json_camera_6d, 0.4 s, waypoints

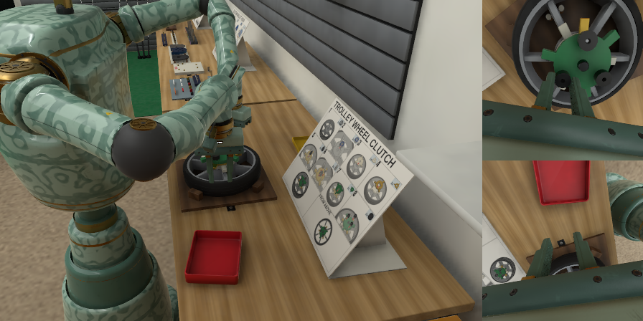R -50 39 946, 1 86 52, -100 5 -6, 33. L -28 -52 1185, 1 86 51, -86 -26 44, 24. Base. Camera 679, -1 -86 -51
{"right": {"position": [-0.050, 0.039, 0.946], "rotation": [0.077, 0.515, -0.854, -0.997, 0.051, -0.059], "gripper": 0.033}, "left": {"position": [-0.028, -0.052, 1.185], "rotation": [-0.510, 0.443, -0.737, -0.860, -0.256, 0.441], "gripper": 0.024}, "base": [0.000, 0.000, 0.000]}

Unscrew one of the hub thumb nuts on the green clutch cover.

{"right": {"position": [-0.050, 0.039, 0.946], "rotation": [0.077, 0.515, -0.854, -0.997, 0.052, -0.059], "gripper": 0.033}, "left": {"position": [-0.027, -0.049, 1.186], "rotation": [-0.511, 0.446, -0.734, -0.859, -0.254, 0.444], "gripper": 0.000}, "base": [0.000, 0.000, 0.000]}
